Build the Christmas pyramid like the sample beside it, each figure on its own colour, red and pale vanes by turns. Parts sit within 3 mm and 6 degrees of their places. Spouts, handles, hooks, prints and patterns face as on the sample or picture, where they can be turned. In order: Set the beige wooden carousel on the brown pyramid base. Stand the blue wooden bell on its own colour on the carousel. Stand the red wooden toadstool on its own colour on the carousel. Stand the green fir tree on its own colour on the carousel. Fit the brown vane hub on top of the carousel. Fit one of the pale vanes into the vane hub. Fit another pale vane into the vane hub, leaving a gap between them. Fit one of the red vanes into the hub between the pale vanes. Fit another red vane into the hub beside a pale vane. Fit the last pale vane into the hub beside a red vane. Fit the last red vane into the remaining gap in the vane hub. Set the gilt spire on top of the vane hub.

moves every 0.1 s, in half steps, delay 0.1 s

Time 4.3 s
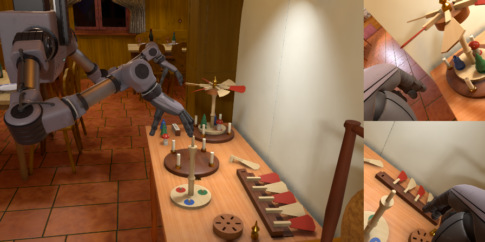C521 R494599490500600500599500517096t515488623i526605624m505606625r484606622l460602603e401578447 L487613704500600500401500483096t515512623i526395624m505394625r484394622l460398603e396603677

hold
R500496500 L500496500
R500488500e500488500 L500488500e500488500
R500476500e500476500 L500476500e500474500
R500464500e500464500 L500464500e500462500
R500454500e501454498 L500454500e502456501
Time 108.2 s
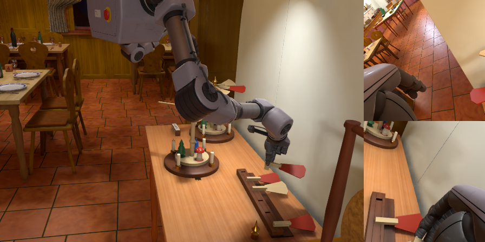C521 R583633514495600506546497589006t515535624i521557625m505556625r488542556l472540551e511559448 L511570716500600500418500442096t515512623i526395624m505394625r484394622l460398603e441560652

R510446525500538500500
R511446526500538500500
R510446525501540498500
R510444525501540498500
R510446525500538500500
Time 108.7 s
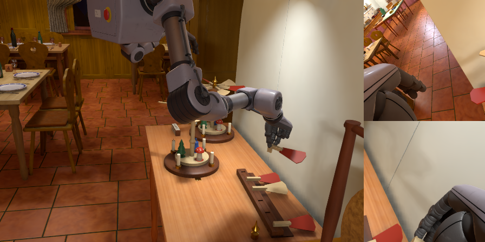C521 R585619521498600508573496568006t515535624i521557625m505556625r488542556l472541551e506562449 L511570716500600500418500442096t515512623i526395624m505394625r484394622l460398603e441560652

R511444528500538500500
R511446528500538500500
R511446528500538500500
R510446525498538499500
R510444525498538499500
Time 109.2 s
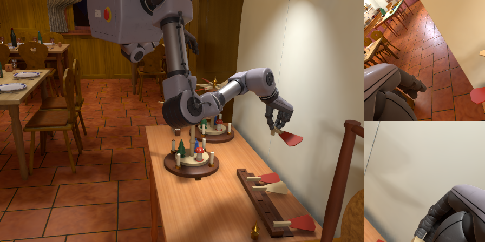C521 R588605527501600509592496539006t515535624i521557625m505556625r488542556l472541551e503572463 L511570716500600500418500442096t515512623i526395624m505394625r484394622l460398603e441560652

R509444527500538500500
R511448526500536500500
R508456523498530499500
R505468518498522499500
R504482509498512499500
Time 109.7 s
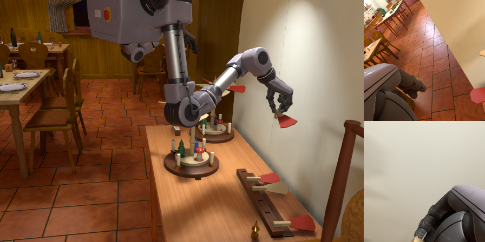C521 R591591534504600508600495507006t515535624i521557625m505556625r488542556l472541551e503581489 L511570716500600500418500442096t515512623i526395624m505394625r484394622l460398603e441560652

hold
hold
hold
B499501500
B497504500
B494511500
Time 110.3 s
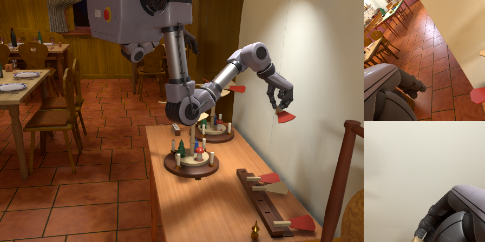C521 R591589535505600507600495502006t515535624i521557625m505556625r488542556l472541551e503582495 L511570716500600500418500442096t515512623i526395624m505394625r484394622l460398603e441560652

B490520500
B485529500
B481536499
B477543499
B474549499
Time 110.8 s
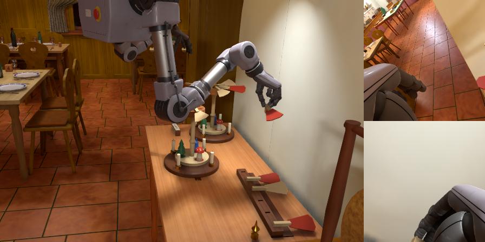C521 R580589540505600507600495502006t515535624i521557625m505556625r488542556l472541551e492582501 L500570722500600500418500442096t515512623i526395624m505394625r484394622l460398603e430560658

B471554499
B469558499
B467561499
B467562499
B466563499
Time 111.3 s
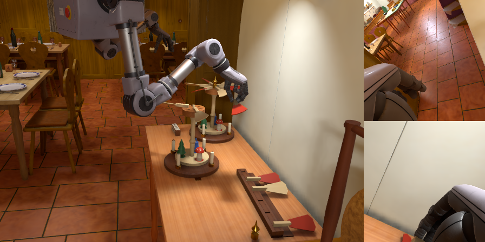C521 R551589554505600507600495502006t515535624i521557625m505556625r488542556l472541551e463582515 L472570736500600500418500443096t515512623i526395624m505394625r484394622l460398603e402560672

B466563499
B466563499
B468561499
B470557499
B473552499
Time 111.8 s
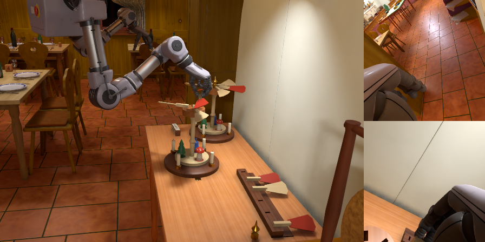C521 R518589570505600507600495501006t515535624i521557625m505556625r488542556l472541551e430582532 L439570753500600500418500443096t515512623i526395624m505394625r484394622l460398603e369560689

B476545499
B479540500
B483532500
B487524500
B491515499
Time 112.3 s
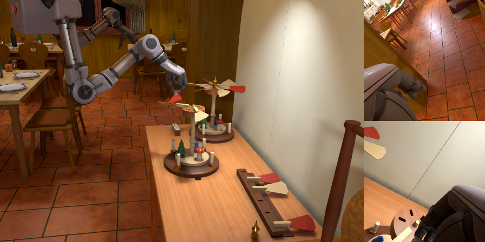C521 R495589582505600507600495501006t515535624i521557625m505556625r488542556l472541551e406582544 L417570764500600500418500443096t515512623i526395624m505394625r484394622l460398603e346560701

B495507500
hold
R502498501
hold
hold
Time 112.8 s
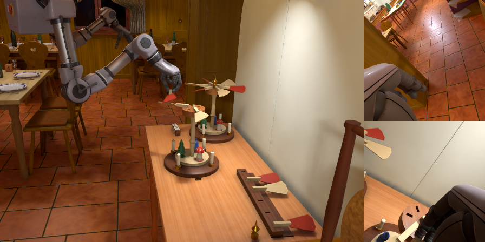C521 R491589584505600507600495501006t515535624i521557625m505556625r488542556l472541551e402582545 L413570766500600500418500443096t515512623i526395624m505394625r484394622l460398603e342560703

hold
R507502498500510500500
R514504494500520500500
R521506491499530498500
R526506489499536498500
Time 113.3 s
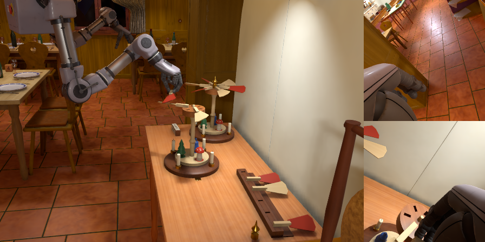C521 R492589583505600507600495494006t515535624i521557625m505556625r488542556l472541551e403582547 L413570766500600500418500443096t515512623i526395624m505394625r484394622l460398603e342560703

R528506489499540498500
R530506488499540498500
R528506487498540499500
R528508487498540499500
R530506490499540498500
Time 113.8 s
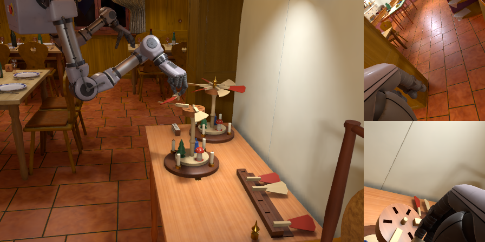C521 R499591580508600503592494461006t515535624i521557625m505556625r488542556l472541551e408582555 L413570766500600500418500443096t515512623i526395624m505394625r484394622l460398603e342560703

R528508489499540498500
R530512488499540498500
R528520487498538499500
R521528491498528499500
R512530495498516499500
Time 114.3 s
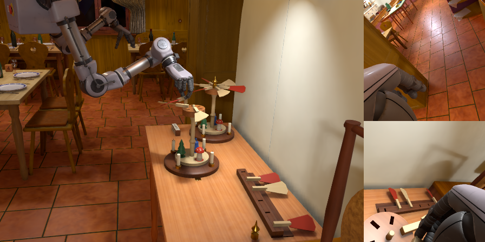C521 R507594577510599499573492432006t515535624i521557625m505556625r488542556l472541551e416579561 L413570766500600500418500443096t515512623i526395624m505394625r484394622l460398603e342560703

R504520499
R502506501500502500500
R500500500
hold
R498502499
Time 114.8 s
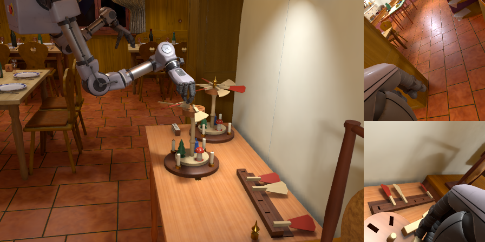C521 R509598576510599498567491426006t515535624i521557625m505556625r488542556l472541551e417579562 L413570766500600500418500443096t515512623i526395624m505394625r484394622l460398603e342560703

R500506500501500498500
R502510501
R502514501500500500500t505532485i498481491r500501500
R502514501499500502500
R500516500499500504500
